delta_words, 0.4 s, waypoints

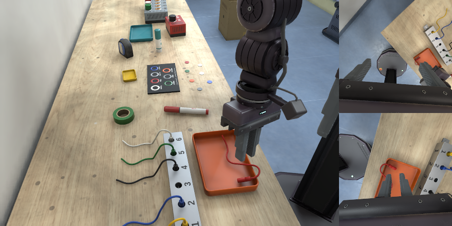R 139 415 358, -2 98 -18, -86 -11 -51, 18. L 211 198 170, 0 100 0, -78 0 63, 110. Camera 512, -3 64 76, 100 4 0

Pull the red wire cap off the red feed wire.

R right 11 down 18 away 3 tipnear 1 ccw 27 tipleft 9 L right 0 tipaway 0
